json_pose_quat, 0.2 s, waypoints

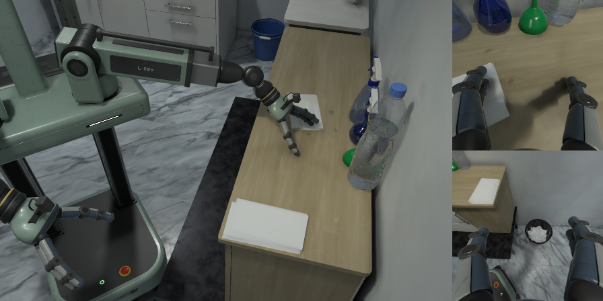R 610 1 1101, 53 60 -60, 76 -65 3, 126, tips 0 -75 146, 12 74 147, -12 74 147. L 446 676 949, 65 41 -64, 51 -86 -3, 126, tips 0 75 146, 12 -74 147, -12 -73 147. Camera 1062 33 1749, -60 36 -71, 50 86 1
{"right": {"position": [0.610, 0.001, 1.101], "rotation": [0.176, -0.810, -0.381, -0.410], "gripper": 0.126, "thumb": [0.000, -0.075, 0.146], "index": [0.012, 0.074, 0.147], "middle": [-0.012, 0.074, 0.147]}, "left": {"position": [0.446, 0.676, 0.949], "rotation": [0.127, -0.876, -0.233, -0.404], "gripper": 0.126, "thumb": [0.000, 0.075, 0.146], "index": [0.012, -0.074, 0.147], "middle": [-0.012, -0.073, 0.147]}}

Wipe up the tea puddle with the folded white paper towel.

{"right": {"position": [0.611, 0.001, 1.101]}, "left": {"position": [0.451, 0.666, 0.946], "rotation": [0.110, -0.879, -0.227, -0.406], "gripper": 0.116, "middle": [-0.012, -0.062, 0.151]}}
